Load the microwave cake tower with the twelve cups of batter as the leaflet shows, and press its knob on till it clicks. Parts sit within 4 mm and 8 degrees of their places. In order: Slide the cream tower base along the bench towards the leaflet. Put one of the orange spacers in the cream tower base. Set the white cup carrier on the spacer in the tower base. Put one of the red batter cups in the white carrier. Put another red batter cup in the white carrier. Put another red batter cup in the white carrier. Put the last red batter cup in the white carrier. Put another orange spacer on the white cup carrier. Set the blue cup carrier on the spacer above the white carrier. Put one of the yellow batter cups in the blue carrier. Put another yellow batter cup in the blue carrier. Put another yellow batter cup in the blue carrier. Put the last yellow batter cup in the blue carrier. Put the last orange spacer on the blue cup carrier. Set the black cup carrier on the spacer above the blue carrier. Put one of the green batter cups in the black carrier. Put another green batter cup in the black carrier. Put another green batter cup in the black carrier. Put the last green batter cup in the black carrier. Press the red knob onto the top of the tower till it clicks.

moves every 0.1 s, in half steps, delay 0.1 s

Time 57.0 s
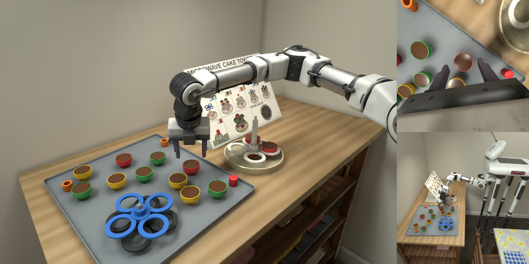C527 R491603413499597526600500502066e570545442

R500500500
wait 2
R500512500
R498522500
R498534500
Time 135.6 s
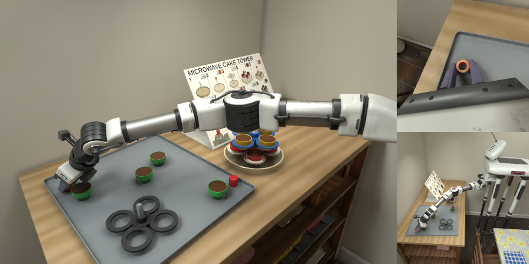C527 R400615397439576521533500594027e525562396

hold
R500500500500500500494
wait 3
R504488502
R510472503
R533452510500496500500
R555440514500494500500
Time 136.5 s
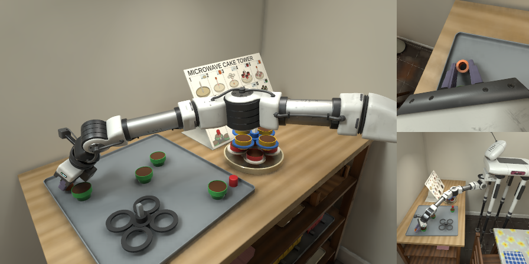C527 R401613397439576521533500594027e526560398

R580436523500492500500
R592442524498490498500
R602452527498488498500
R604456527498488498500
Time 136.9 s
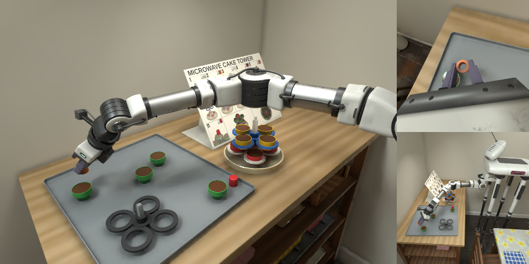C527 R415601401438576518528500596027e538552418

R606460527500488498500
R606462527500488498500
R606464527500488500500
R608468529498488500500
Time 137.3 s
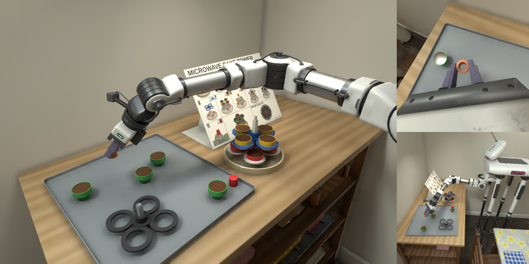C527 R436593406437576513520500598027e557547434

R608470529498488498500
R608470529500488498500
R608470527500488498500
R610472528500488500500
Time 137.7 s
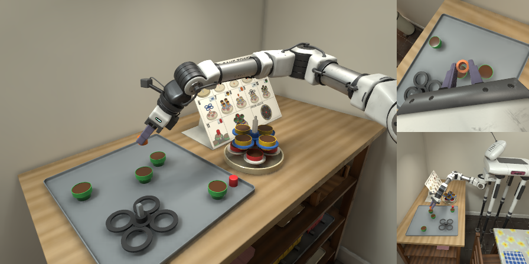C527 R458587412436576508512500599027e578543445

R610472528498488500500
R610474528498488500500
R610474528500488498500
R610476528500488498500
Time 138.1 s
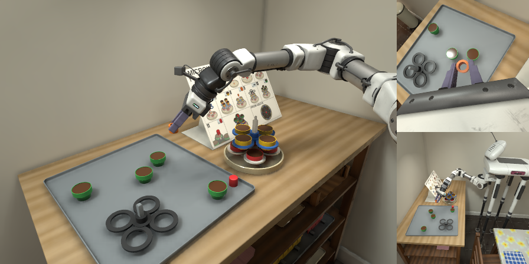C527 R481581418435576502504500600027e603542450

R610476528500488500500
R610478528498488500500
R612478528500486500500
R612480528500486500500
